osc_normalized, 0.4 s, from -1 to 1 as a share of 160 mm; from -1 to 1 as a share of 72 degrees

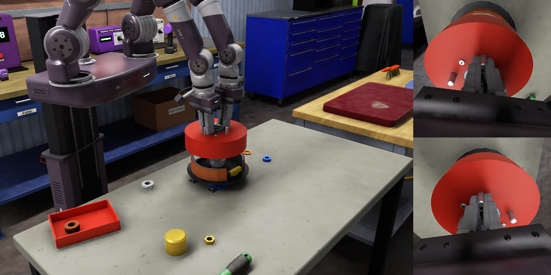R 414 3 200, 3 12 -99, -93 36 1, 11. L 443 77 201, -5 -11 -99, 93 -36 -1, 11. Base. Camera 869 -1058 668, -36 84 -40, 92 39 -1

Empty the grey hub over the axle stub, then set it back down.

[0.012, 0.032, -0.021, 0.000, 0.000, 0.000, 0.99, 0.012, 0.035, -0.023, 0.000, 0.000, 0.000, 0.99, 0.000, 0.000, 0.000]
